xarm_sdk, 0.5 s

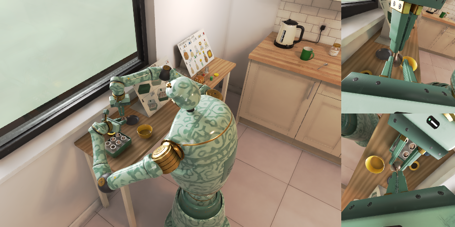R 547 12 1012, 1 1 -100, 70 71 1, 4. L 535 33 975, 2 -92 -40, -100 -3 0, 26. Base. Camera -282 815 1983, 39 -64 -66, -85 -52 0
right.set_servo_cartesian([547.2, 12.4, 1011.9, 179.2, -0.2, 135.6])
right.set_gripper_position(30)
left.set_servo_cartesian([535.0, 32.9, 975.1, -179.4, -66.5, -89.1])
left.set_gripper_position(202)
base.move(0.0, 0.0, 0.0)

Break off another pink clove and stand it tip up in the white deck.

right.set_gripper_position(2)
left.set_servo_cartesian([535.2, 32.5, 976.8, -179.4, -66.5, -89.1])
left.set_gripper_position(78)
